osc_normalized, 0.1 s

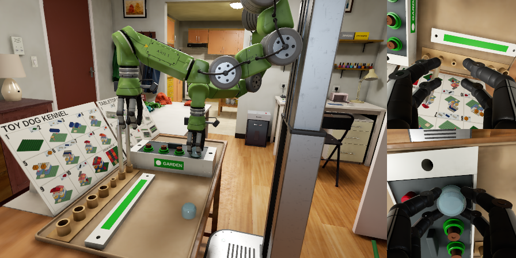R 277 76 102, 0 0 -100, 1 100 0, 26, tips 19 -21 146, 18 21 146, -18 21 147, -18 -20 146. L 458 272 249, 0 0 -100, -22 98 0, 32, tips 19 24 147, 18 -24 147, -18 -24 147, -18 24 147. Base. Camera 82 923 453, 23 -93 -29, -97 -25 3

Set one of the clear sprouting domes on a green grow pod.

[0.000, 0.000, 0.000, 0.000, 0.000, 0.000, 0.60, 0.002, -0.029, 0.008, -0.006, 0.039, 0.008, -0.006, 0.040, 0.008, -0.006, -0.032, 0.007, 0.000, 0.000, 0.000, 0.000, 0.000, 0.000, 0.49, 0.000, 0.000, 0.000, 0.000, 0.000, 0.000, 0.000, 0.000, 0.000, 0.000, 0.000, 0.000, 0.000, 0.000, 0.000]
